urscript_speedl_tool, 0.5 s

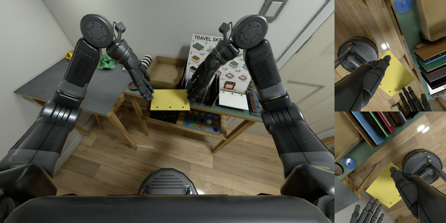R 49 272 348, -96 29 1, 29 96 0, 28, tips 55 104 74, 27 141 100, 4 153 103, -17 145 97, -40 122 85. L -20 273 348, 96 29 -2, 29 -96 0, 29, tips 56 -104 74, 26 -141 100, 4 -154 101, -18 -145 97, -40 -123 85. Base. Head 0 52. Camera 1353, 0 82 58, 100 0 0

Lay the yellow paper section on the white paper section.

speedl(in_tool([0.083, 0.024, -0.079, 0.00, 0.06, 0.00]), a=5) # right
rq_move(220) # right
set_thumb([0.000, 0.000, 0.000]) # right
set_index([0.000, 0.000, 0.000]) # right
set_middle([0.000, 0.000, 0.000]) # right
set_ring([0.000, 0.000, 0.000]) # right
set_little([0.000, 0.000, 0.000]) # right
speedl(in_tool([0.087, 0.017, 0.081, 0.00, -0.06, 0.01]), a=5) # left
rq_move(219) # left
set_thumb([0.000, 0.000, 0.000]) # left
set_index([0.000, 0.000, 0.000]) # left
set_middle([0.000, 0.000, 0.000]) # left
set_ring([0.000, 0.000, 0.000]) # left
set_little([0.000, 0.000, 0.000]) # left
set_base([0.000, 0.000, 0.000])
set_head([0.00, 0.00])
